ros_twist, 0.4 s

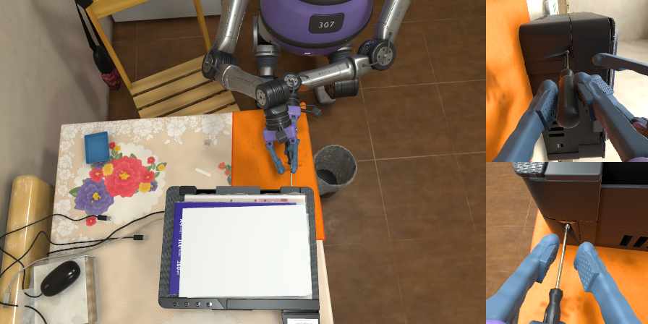R 693 -195 133, 78 16 -60, -7 -94 -34, 18. L 620 -174 85, 100 -8 0, 1 18 98, 15. Camera 1012 -321 1142, -32 0 -95, 7 100 -2

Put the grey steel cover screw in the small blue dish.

right_twist: {linear: {x: 0.065, y: 0.020, z: -0.076}, angular: {x: 0.00, y: 0.00, z: 0.00}}
right_gripper: {position: 0.018}
left_twist: {linear: {x: 0.000, y: 0.000, z: 0.000}, angular: {x: 0.00, y: 0.00, z: 0.00}}
left_gripper: {position: 0.000}
